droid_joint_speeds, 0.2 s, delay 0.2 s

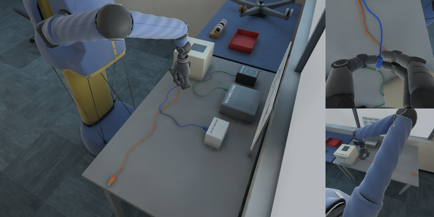R joints 115 9 -117 110 -60 16 38, 643 99 58, -2 2 -100, -88 48 2, 7, tips 0 -16 158, 15 12 160, -15 14 160. Torso joints 579. Base. Camera 1153 -809 976, -39 55 -73, 82 57 -1

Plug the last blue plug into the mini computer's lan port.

[-0.15, -0.05, 0.00, -0.61, -0.14, 0.11, 0.79, 1.00, 0.000, 0.000, 0.000, 0.000, 0.000, 0.000, 0.000, 0.000, 0.000, 0.000, 0.000, 0.000, 0.00]
